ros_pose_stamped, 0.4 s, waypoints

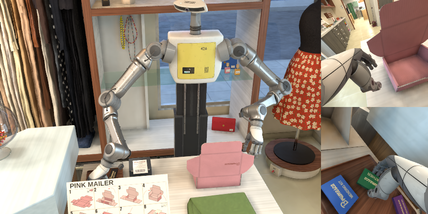R 604 -540 20, 1 0 -100, 51 -86 0, 52, tips 13 16 134, 25 84 135, 6 84 135, -11 85 131. L 463 238 132, 2 -34 -94, -99 -12 3, 49, tips 13 -18 134, 25 -84 135, 7 -84 135, -12 -85 132. Base. Camera 1850 -230 1118, -89 1 -45, 2 100 -3
right_pose: {position: {x: 0.6045, y: -0.5404, z: 0.0195}, orientation: {x: -0.965, y: -0.264, z: -0.003, w: 0.000}}
right_gripper: {position: 0.0516}
right_thumb: {thumb_x: 0.0129, thumb_y: 0.0162, thumb_z: 0.1342}
right_index: {index_x: 0.0249, index_y: 0.0837, index_z: 0.1353}
right_middle: {middle_x: 0.0063, middle_y: 0.0844, middle_z: 0.1350}
right_ring: {ring_x: -0.0113, ring_y: 0.0846, ring_z: 0.1312}
left_pose: {position: {x: 0.4630, y: 0.2379, z: 0.1321}, orientation: {x: 0.738, y: -0.652, z: 0.121, w: 0.125}}
left_gripper: {position: 0.0492}
left_thumb: {thumb_x: 0.0133, thumb_y: -0.0182, thumb_z: 0.1339}
left_index: {index_x: 0.0251, index_y: -0.0835, index_z: 0.1353}
left_middle: {middle_x: 0.0068, middle_y: -0.0836, middle_z: 0.1350}
left_ring: {ring_x: -0.0116, ring_y: -0.0848, ring_z: 0.1317}
base: {forward: 0.0000, left: 0.0000, turn_left: 0.000}

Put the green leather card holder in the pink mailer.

right_pose: {position: {x: 0.6042, y: -0.5395, z: 0.0539}, orientation: {x: -0.964, y: -0.266, z: -0.001, w: 0.003}}
right_gripper: {position: 0.0373}
right_thumb: {thumb_x: 0.0138, thumb_y: 0.0361, thumb_z: 0.1306}
right_index: {index_x: 0.0241, index_y: 0.0705, index_z: 0.1333}
right_middle: {middle_x: 0.0065, middle_y: 0.0773, middle_z: 0.1341}
right_ring: {ring_x: -0.0113, ring_y: 0.0810, ring_z: 0.1312}
left_pose: {position: {x: 0.4633, y: 0.2375, z: 0.1320}, orientation: {x: 0.738, y: -0.652, z: 0.121, w: 0.125}}
left_gripper: {position: 0.0497}
left_thumb: {thumb_x: 0.0134, thumb_y: -0.0186, thumb_z: 0.1339}
left_index: {index_x: 0.0251, index_y: -0.0839, index_z: 0.1353}
left_middle: {middle_x: 0.0068, middle_y: -0.0834, middle_z: 0.1350}
left_ring: {ring_x: -0.0116, ring_y: -0.0853, ring_z: 0.1317}
base: {forward: 0.0000, left: 0.0002, turn_left: 0.000}
